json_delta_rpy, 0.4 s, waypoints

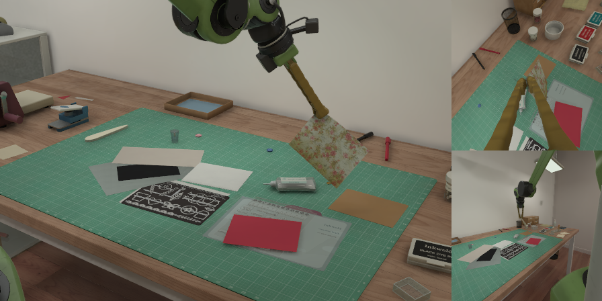R 781 111 210, 55 -15 -82, -26 -97 0, 2. Camera 121 -752 593, 42 81 -41, 89 -46 0

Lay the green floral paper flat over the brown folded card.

{"arm": {"position": {"x": 47.6, "y": -65.7, "z": -18.5}, "rotation": {"roll": -0.4, "pitch": -0.3, "yaw": -0.2}, "grip": 0.06}}
